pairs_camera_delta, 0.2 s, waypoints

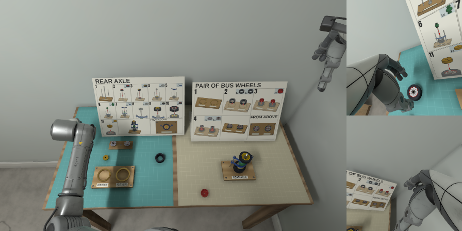R 374 -117 528, 1 60 80, 40 -73 55, 104, tips 9 -10 133, 25 112 135, 7 113 135, -11 113 131. L -423 95 964, 2 60 80, 48 70 -54, 57, tips 13 -14 134, 26 -88 135, 7 -88 136, -11 -43 71. Base. Camera 908, -1 -60 -80

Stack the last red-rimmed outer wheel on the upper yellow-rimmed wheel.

R: position x=+1 y=+0 z=-1 rotation rx=+0.1 ry=+0.0 rz=+0.0 | L: position x=-14 y=+0 z=+7 rotation rx=+0.3 ry=-2.8 rz=-2.9 grip=+1 thumb thumb_x=+0 thumb_y=+0 thumb_z=+0 index index_x=+0 index_y=+0 index_z=+0 ring ring_x=+0 ring_y=+0 ring_z=+0 | base forward=+0 left=+0 turn_left=+0.0
